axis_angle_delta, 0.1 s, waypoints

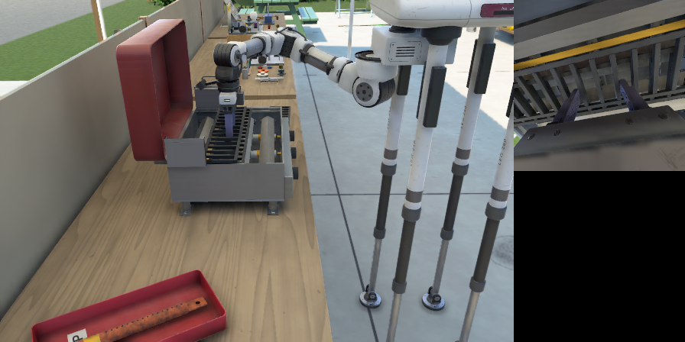R 694 108 177, 1 0 -100, 0 -100 0, 70. Base. Camera 553 1380 674, 4 -89 -45, -100 -3 -3

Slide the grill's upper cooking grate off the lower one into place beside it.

position: 0.6 0.0 0.4; rotation: 0.44 -0.14 0.89 0.4; gripper: 6.0
base: 0.0 0.0 0.0
